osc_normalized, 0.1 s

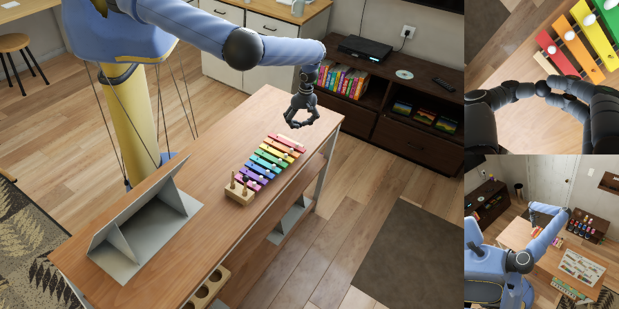R 779 -198 119, 1 -1 -100, -95 -31 -1, 14, tips 0 -20 158, 15 16 160, -15 17 160. Base. Camera 700 -1465 1131, -13 71 -70, 98 18 1

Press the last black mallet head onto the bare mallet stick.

[-0.082, -0.120, 0.029, 0.000, 0.000, 0.000, 0.99, 0.000, 0.000, 0.000, 0.000, 0.000, 0.000, 0.000, 0.000, 0.000, 0.000, 0.000, 0.000]
